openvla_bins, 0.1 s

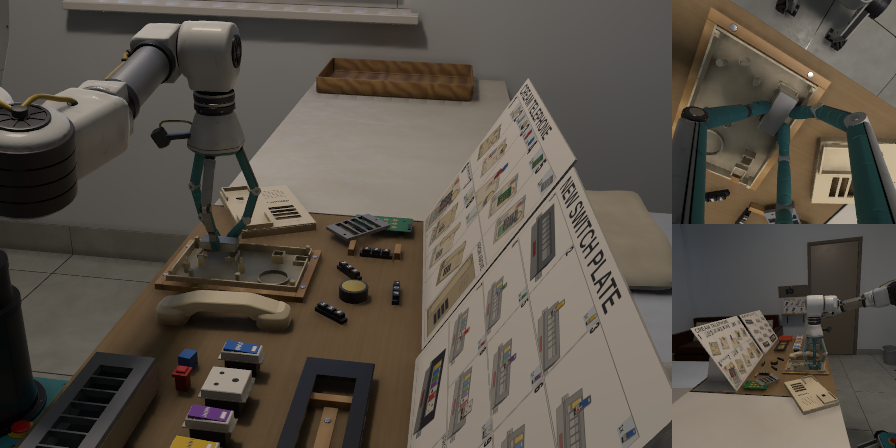R -180 20 1158, -2 91 41, 15 -40 90, 21, tips 0 -25 200, 10 7 199, -12 7 198. Camera 1295, 2 -92 -40

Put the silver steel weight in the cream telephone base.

128 128 128 128 128 128 9 128 128 128 128 128 128 128 128 128
